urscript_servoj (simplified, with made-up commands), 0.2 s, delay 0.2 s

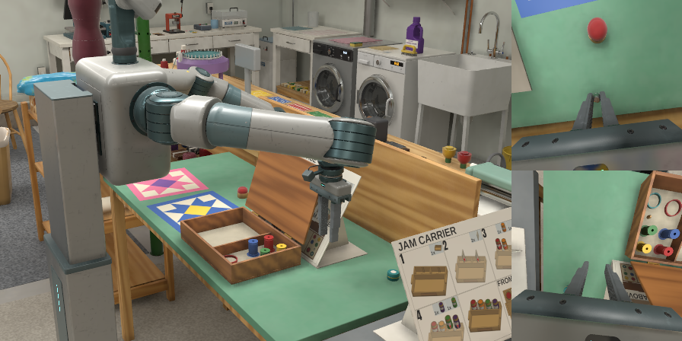R joints 89 55 -110 118 -101 72 -115, 510 -295 143, 0 0 -100, 0 100 0, 39. L joints 80 30 -113 50 101 -63 20, 748 356 37, 0 0 -100, -1 100 0, 17. Torso joints 808. Base. Camera -477 -1597 913, 47 81 -34, 87 -50 0
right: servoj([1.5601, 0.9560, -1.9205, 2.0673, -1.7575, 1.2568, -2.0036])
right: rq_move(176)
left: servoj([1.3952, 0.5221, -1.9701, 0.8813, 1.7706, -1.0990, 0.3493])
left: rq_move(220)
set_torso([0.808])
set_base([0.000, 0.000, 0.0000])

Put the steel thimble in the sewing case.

right: servoj([1.5625, 0.9566, -1.9196, 2.0689, -1.7556, 1.2588, -2.0034])
left: servoj([1.5735, 0.6537, -2.0352, 1.2509, 1.7306, -1.1347, 0.5678])
left: rq_move(229)
set_torso([0.806])
set_base([0.000, 0.000, 0.0001])
